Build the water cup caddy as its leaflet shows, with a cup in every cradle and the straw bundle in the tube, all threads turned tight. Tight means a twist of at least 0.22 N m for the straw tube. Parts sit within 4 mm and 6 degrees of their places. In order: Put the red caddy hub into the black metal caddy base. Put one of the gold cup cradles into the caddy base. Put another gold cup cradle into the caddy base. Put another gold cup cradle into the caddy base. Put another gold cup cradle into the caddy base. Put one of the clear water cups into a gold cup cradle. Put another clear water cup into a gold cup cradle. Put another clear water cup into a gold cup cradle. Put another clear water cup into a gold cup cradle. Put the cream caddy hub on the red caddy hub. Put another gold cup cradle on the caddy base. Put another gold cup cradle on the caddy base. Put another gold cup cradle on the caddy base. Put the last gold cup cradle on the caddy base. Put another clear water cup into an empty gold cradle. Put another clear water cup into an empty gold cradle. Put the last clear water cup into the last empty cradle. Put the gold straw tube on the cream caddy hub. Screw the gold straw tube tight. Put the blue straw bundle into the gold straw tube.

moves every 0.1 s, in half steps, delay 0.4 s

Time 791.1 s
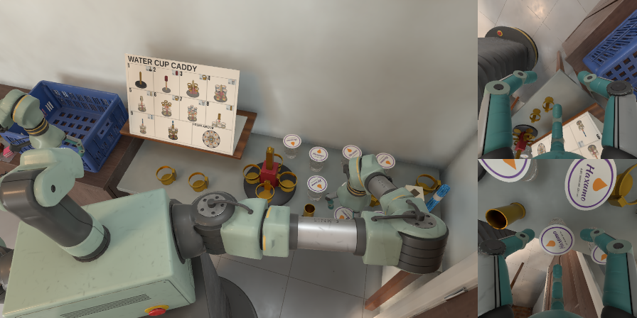C555 R568734365500600500590500456081t500451647i542524647m458525647e568639305 L345699403500600500418500557073t500545647i538478646m461478647e299635349

R498530499t500508499i489494498m511494498
Rt500519494i476486491m525485491
Rt500531488i463479481m538478480
R499500497t500531487i463479480m538478479
Rt500528489i466481483m536480482
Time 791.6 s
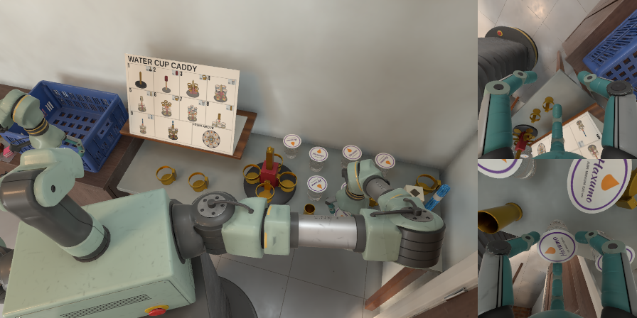C555 R568740365500600499590500457063t500461647i534520647m465520647e569640307 L345699403500600500418500557073t500545647i538478646m461478647e299635349

Rt500525490i468482485m533482484
Rt500523492i470483487m531482486
Rt500522492i471484487m530483487
Ri472484488m529483488
Ri472485488
Rt500521493
hold
R499488497e500504491
R496468498
R490436502
R477400507
R454376514500496500500
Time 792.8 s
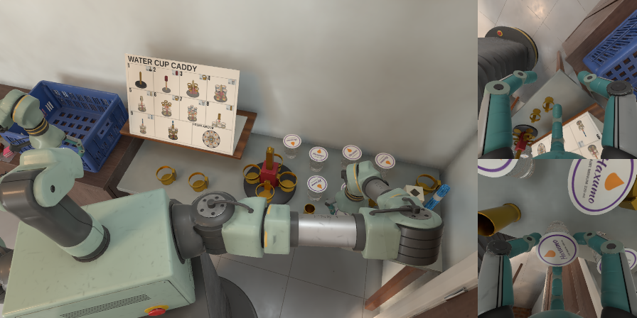C555 R568741365500600500590500457058t500463646i532518646m467519646e569641308 L345699403500600500418500557073t500545647i538478646m461478647e299635349

R429366525500494500500e496468489
R406372534500492500500
R389384542500492500500
R375398544500490500500i473485489m529484488
R366410545500490500500
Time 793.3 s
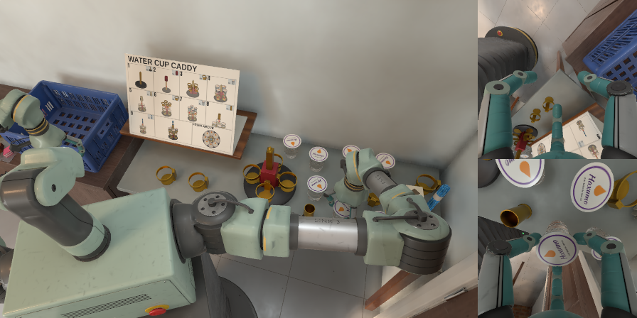C555 R566729367500600500590500457058t500463646i532518646m467519646e568637304 L345699403500600500418500557073t500545647i538478646m461478647e299635349

R358422541500490500500e507522602
R352432541500488500500
R350444546500488500500
R348460554499488502500
R353480568499488502500
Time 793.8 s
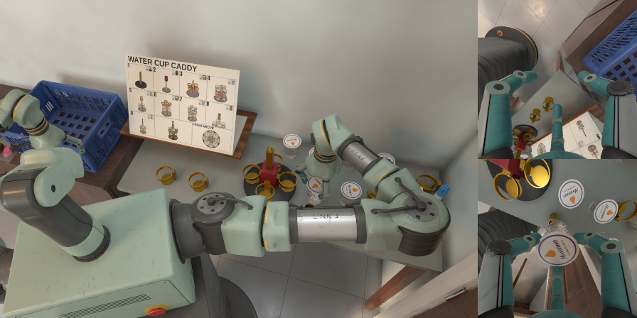C555 R541705376500600500593500463058t500464646i532518646m467519646e568634311 L345699403500600500418500557073t500545647i538478646m461478647e299635349

R362500582499490502500
R378518596502490501500
R395532602502492501500
R415548602
R432562597500496500500
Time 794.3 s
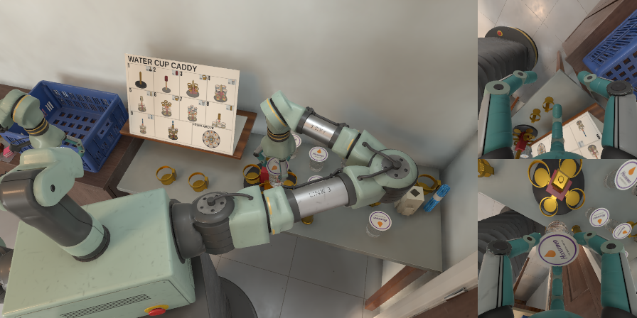C555 R512696388500600500596499471058t500464646i532518646m467519646e567642340 L345699403500600500418500557073t500545647i538478646m461478647e299635349

R455572581
R478574558
R500570535
R513562515
R516544503
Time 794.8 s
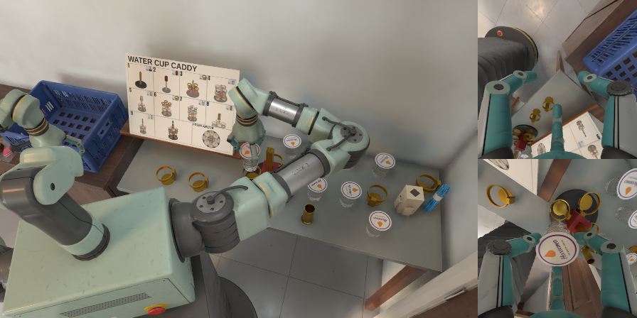C555 R493705409500600499597500475058t500464646i532518646m467519646e553654370 L345699403500600500418500557073t500545647i538478646m461478647e299635349

R512524499
hold
hold
hold
hold
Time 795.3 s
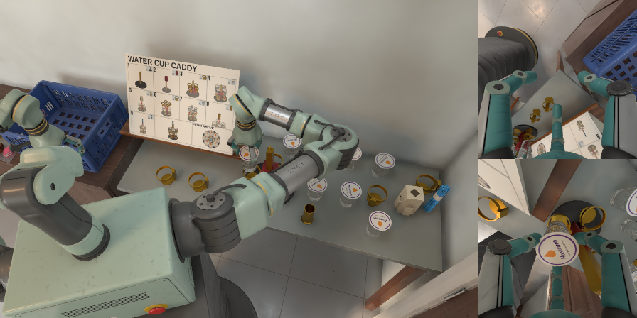C555 R493719415500600499597500476058t500464646i532518646m467519646e549661374 L345699403500600500418500557073t500545647i538478646m461478647e299635349

R502506496
R503520497
R503538497
R503552497
R501560498
R501560498
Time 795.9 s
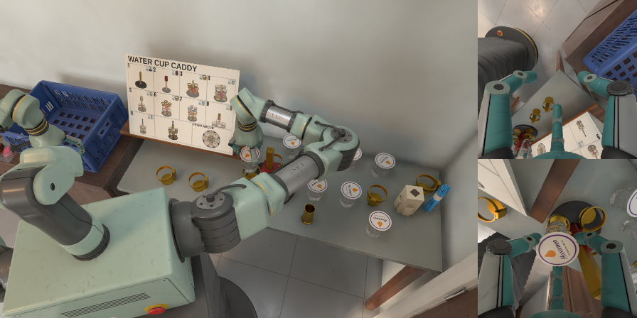C555 R493720415500600500597500476058t500464646i532518646m467519646e550661373 L345699403500600500418500557073t500545647i538478646m461478647e299635349

R499552497
R500542496
R500524496
R499510497
hold
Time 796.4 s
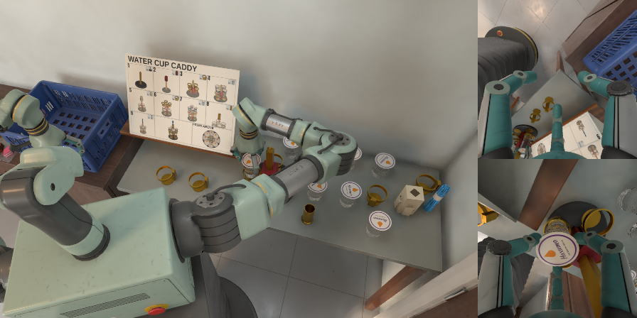C555 R494730416500600499597500476058t500464646i532518646m467519646e549665372 L345699403500600500418500557073t500545647i538478646m461478647e299635349

hold
R499500497t500515496i479489493m522488492
Rt500505499i493496498m508496498
Rt500499500i501500500m499500500
Rt500498500i502501500m498501500
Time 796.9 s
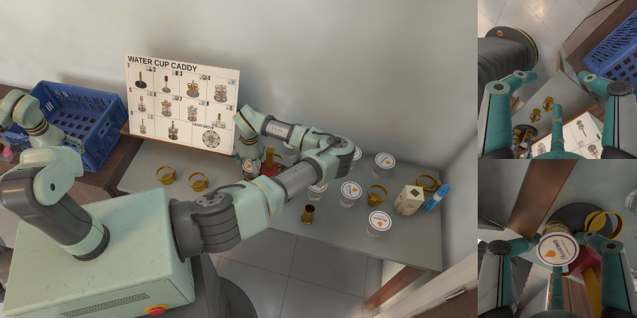C555 R494736415500600500597500476058t500464646i532518646m467519646e549668372 L345699403500600500418500557073t500545647i538478646m461478647e299635349

Rt500498500i502502500m498502500
Rt500497500i503502500m497502500
Rt500495500i504503500m496502500
Rt500495500
Rt500497501i503502501
